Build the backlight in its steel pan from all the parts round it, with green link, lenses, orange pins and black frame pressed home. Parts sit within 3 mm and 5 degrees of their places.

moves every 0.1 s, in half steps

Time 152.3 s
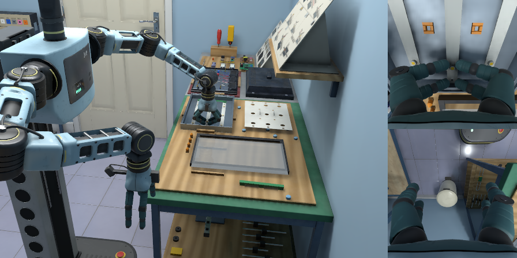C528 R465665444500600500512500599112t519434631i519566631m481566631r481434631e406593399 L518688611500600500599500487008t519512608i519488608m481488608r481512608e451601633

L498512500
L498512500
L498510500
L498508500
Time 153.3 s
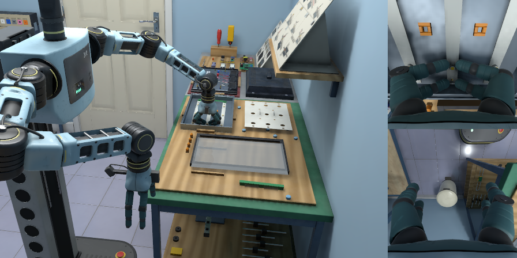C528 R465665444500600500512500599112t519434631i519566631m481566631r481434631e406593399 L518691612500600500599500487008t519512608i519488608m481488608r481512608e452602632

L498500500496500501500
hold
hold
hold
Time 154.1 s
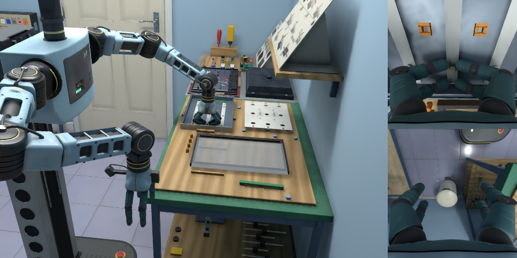C528 R465665444500600500512500599093t519446631i519555632m481555631r481445631e406593399 L518691612500600499599500487008t519512608i519488608m481488608r481512608e452602632

Rt500511500i500489500m500489500r500511500
Rt500511500i500489500m500489500r500511500 Lt500502500i500498500m500498500
Rt500511500i500489500m500489500r500511500
Rt500511500i500489500m500489500r500511500 Lt500501501i500499501
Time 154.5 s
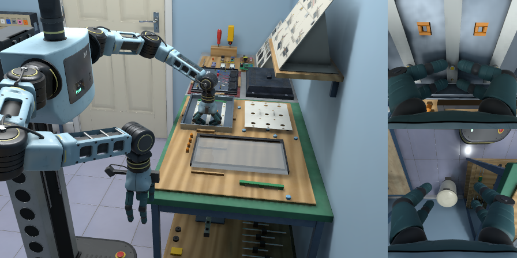C528 R465665444500600500512500599068t519459631i519543632m481543632r481457632e406593399 L518691612500600498599500487013t519515608i519486608m481485608r481515608e452602632

Rt500511500i500489500m500489500r500511500 Lm500499501
Rt500511500i500489500m500489500r500511500 Lr500501501
Rt500512500i500489500m500489500r500511500
Rt500512499i500488499m500488499r500512499
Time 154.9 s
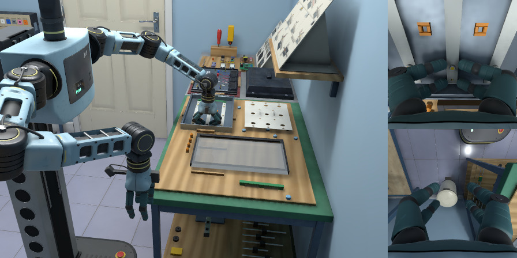C528 R465665444500600500512500599042t519473632i519531632m481531632r481469632e406593399 L518691612500600498599500487015t519516609i519485609m481485609r481515609e452602632

Rt500506499i500487499m500487499r500513499
Rt500506500i500494500m500494500r500506500
Ri500495500m500495500r500505500
Rt500504499i500494498m500494498r500506498
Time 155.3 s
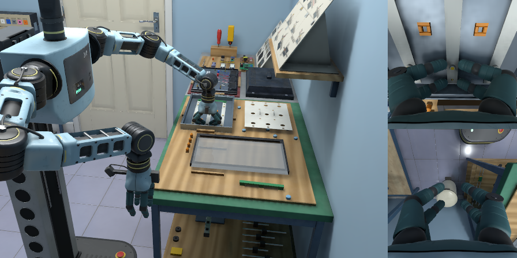C528 R465665444500600500512500599026t519480631i519522631m481522631r481478631e406593399 L518691612500600498599500487015t519516609i519485609m481485609r481516609e452602632

Rt500515494i500476491m500476491r500524491
Rt500505498i500493498m500493498r500507498
Rt500510496i500485494m500485494r500515494 L498498500
R498500500t500492503i500511504m500511504r500489504 L498494500
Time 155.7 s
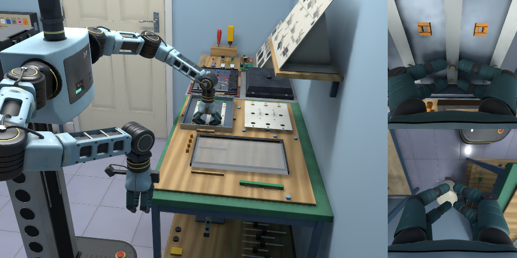C528 R465665444500600500512500599002t519490627i519508626m481508626r481492626e406593399 L518691612500600498599500487015t519516609i519485609m481485609r481516609e452602632

R498502500t500492503 L498486500
L493464496500502500500
L482442488500506500500
L453428471500518500500
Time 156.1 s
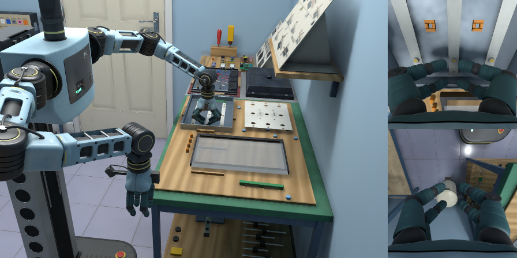C528 R465666444500600500512500599022t519481631i519519631m481519631r481481631e406593399 L516685610500600499599500485015t519516609i519485609m481485609r481516609e450600634

L425426452500530500500
L399432437502542500500
L387438428502546500500
L384444425502548500500
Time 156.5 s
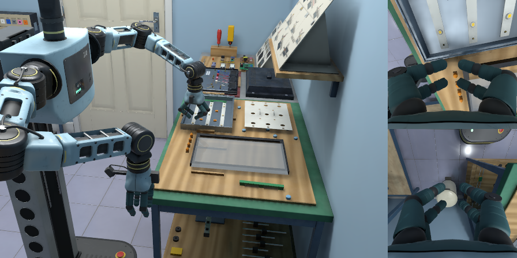C528 R465666444500600500512500599022t519481631i519519631m481519631r481481631e406593399 L501674600501600500593499463015t519516609i519485609m481485609r481516609e442595641

L386448425500548500500
L396454434500544502500
L412462444500536502500
L442474465499524504500
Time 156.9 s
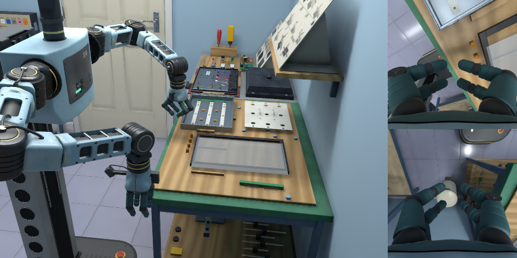C528 R465666444500600500512500599022t519481631i519519631m481519631r481481631e406593399 L484666589501600500581499442015t519516609i519485609m481485609r481516609e435593645

L469488481
hold
hold
L498500500500500500500
